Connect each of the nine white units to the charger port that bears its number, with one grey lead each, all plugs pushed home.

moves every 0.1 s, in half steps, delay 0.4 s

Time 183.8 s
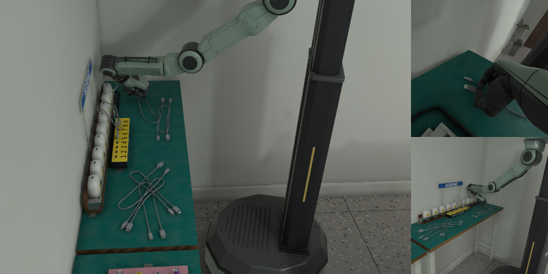C534 R434769736489593534595500532000t523547629i526564631m508553578r487550570e496701690

R492478515499486506500
R492476513493474507500
R491478507489464506500
R492482499486456504500
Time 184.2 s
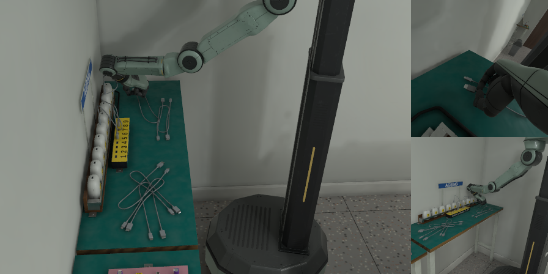C534 R433768736487593534594501534000t523547629i526564631m508554576r486551568e497702690

R492488489484450500500
R495496480482448498500
R497500476483446496500
R498500472485446496500
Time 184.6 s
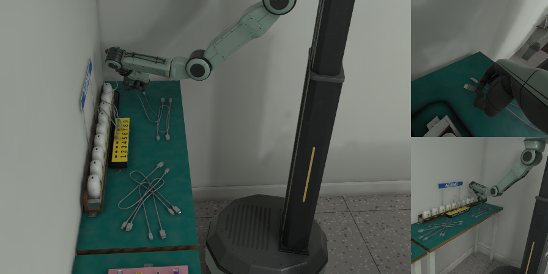C534 R430763737475595518579510560000t523546629i526563631m508554576r486551568e506711690

R500500468485444496500
R502500467485444496500
R503500465489444495500
R505500463492444497500
